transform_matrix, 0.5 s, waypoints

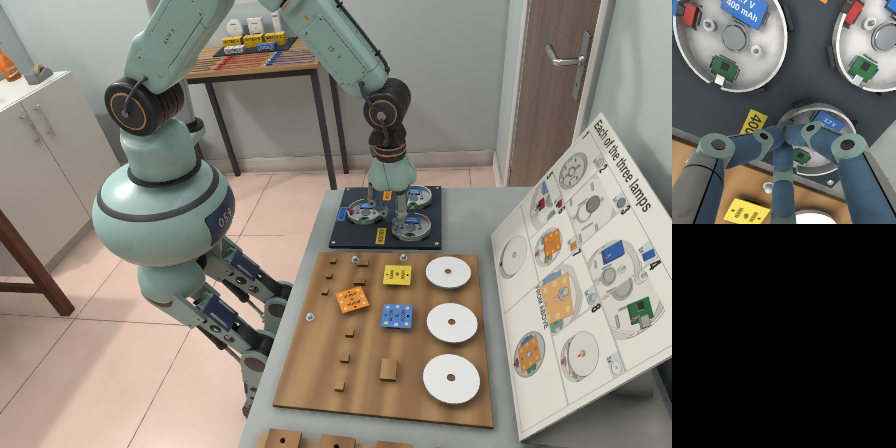R 484 -49 42, -1 0 -100, 100 -3 -1, 2, tips 0 -8 145, 9 4 145, -9 4 146. Base. Camera 596 -784 617, -25 75 -61, 97 20 -14
matrix: 0.029 0.999 -0.014 0.484 1.000 -0.029 -0.001 -0.049 -0.002 -0.013 -1.000 0.042; gripper: 0.002; thumb: 0.000 -0.008 0.145; index: 0.009 0.004 0.145; middle: -0.009 0.004 0.146
base: 0.000 0.000 0.000

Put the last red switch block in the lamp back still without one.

matrix: 0.028 1.000 -0.006 0.484 1.000 -0.028 0.002 -0.048 0.002 -0.006 -1.000 0.038; gripper: 0.000; thumb: 0.000 0.001 0.140; index: -0.005 -0.003 0.136; middle: 0.006 -0.003 0.137
